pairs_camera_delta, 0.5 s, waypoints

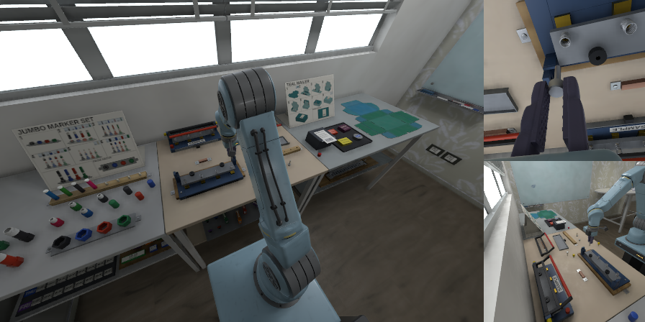R -56 -37 774, 0 69 72, -92 29 -27, 14. Head -23 46. Camera 669, 0 -70 -72

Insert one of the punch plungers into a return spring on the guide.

position x=-6 y=+30 z=+9 rotation rx=-0.2 ry=+0.0 rz=+0.0 grip=-4 | head pan=+0.1 tilt=+0.0
